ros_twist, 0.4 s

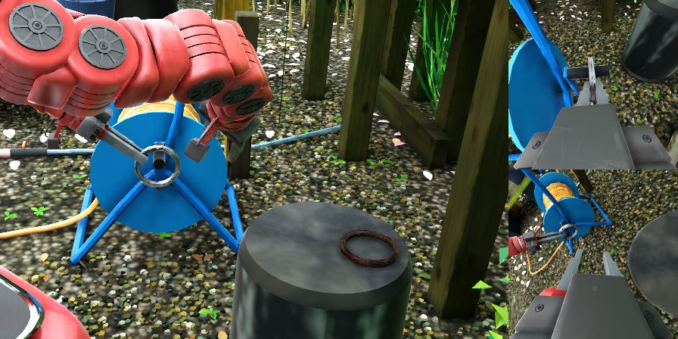R 471 -242 459, 51 49 -71, 14 -86 -49, 38. L 557 27 323, 54 -57 -62, -73 -69 0, 9. Camera -226 -768 857, 75 49 -45, 57 -82 6

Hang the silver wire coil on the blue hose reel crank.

right_twist: {linear: {x: 0.000, y: 0.000, z: 0.000}, angular: {x: 0.00, y: 0.00, z: 0.00}}
right_gripper: {position: 0.038}
left_twist: {linear: {x: 0.000, y: 0.001, z: 0.000}, angular: {x: 0.00, y: 0.01, z: 0.00}}
left_gripper: {position: 0.030}
